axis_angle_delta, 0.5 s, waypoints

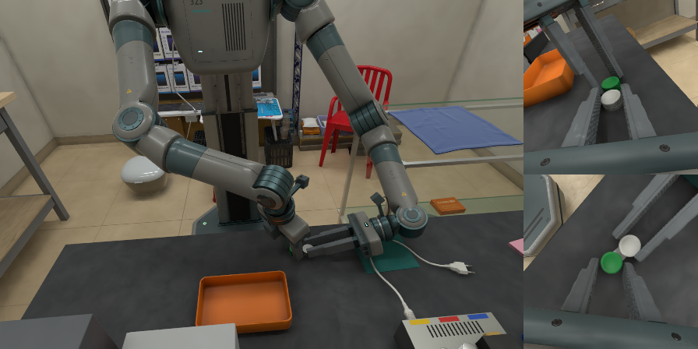R 592 141 18, -14 22 -97, 86 51 -1, 36. L 590 191 20, -5 -95 -30, -97 12 -21, 31. Base. Camera 1064 23 630, -80 7 -60, 11 99 -3

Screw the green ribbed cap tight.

right position: 0.1 0.1 0.1; rotation: 0.05 0.01 1.00 8.0; gripper: 2.8
left position: 0.0 0.0 0.0; rotation: 0.87 -0.48 0.07 0.1; gripper: 2.1
base: 0.0 0.0 0.0
